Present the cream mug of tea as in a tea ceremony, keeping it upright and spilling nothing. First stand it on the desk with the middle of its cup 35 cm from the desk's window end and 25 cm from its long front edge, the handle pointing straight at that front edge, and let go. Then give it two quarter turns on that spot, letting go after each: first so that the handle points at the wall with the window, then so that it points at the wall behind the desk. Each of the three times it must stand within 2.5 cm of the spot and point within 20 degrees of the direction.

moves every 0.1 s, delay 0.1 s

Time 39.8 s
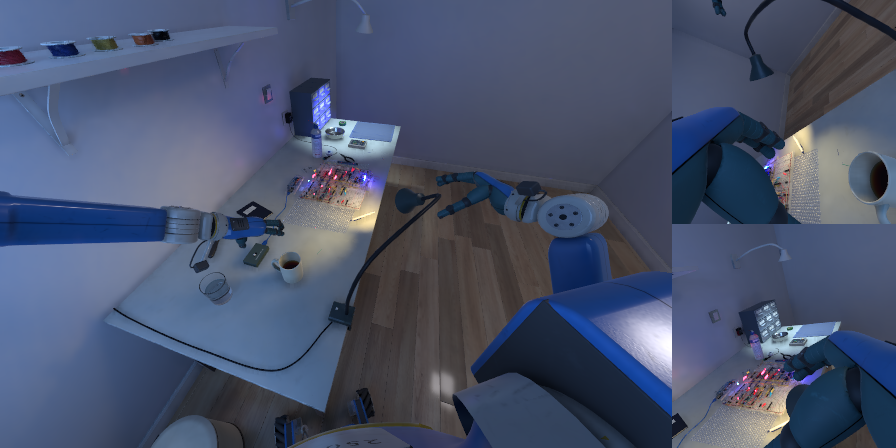C546 R562585356421554528526488596096t515488623i521606624m504606625e601617256 L445624356502590544407517469096t515510623i521397625m504396625e384532277

hold
hold
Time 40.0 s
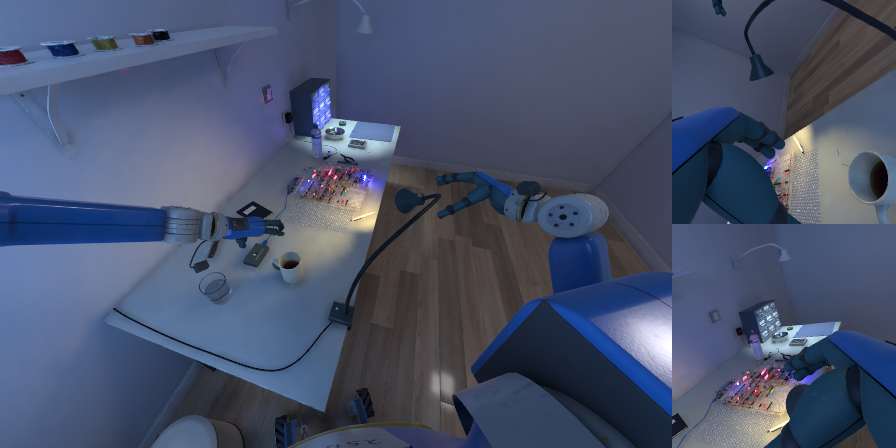C546 R562585356421554528526488596096t515488623i521606624m504606625e601617256 L445624356502590544407517469096t515510623i521397625m504396625e384532277

hold
hold
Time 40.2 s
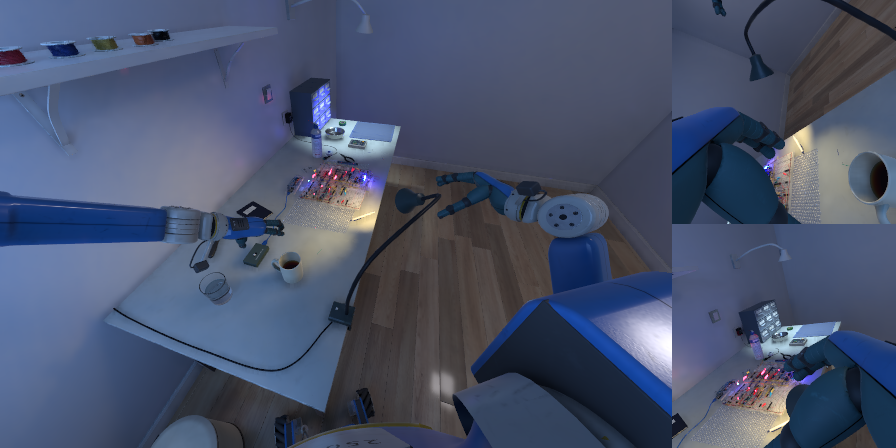C546 R562585356421554528526488596096t515488623i521606624m504606625e601617256 L445624356502590544407517469096t515510623i521397625m504396625e384532277

hold
hold
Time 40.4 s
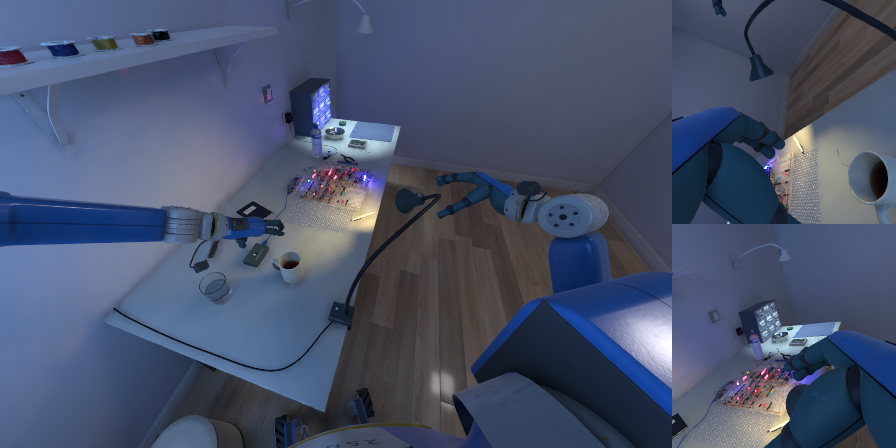C546 R562585356421554528526488596096t515488623i521606624m504606625e601617256 L445624356502590544407517469096t515510623i521397625m504396625e384532277

done
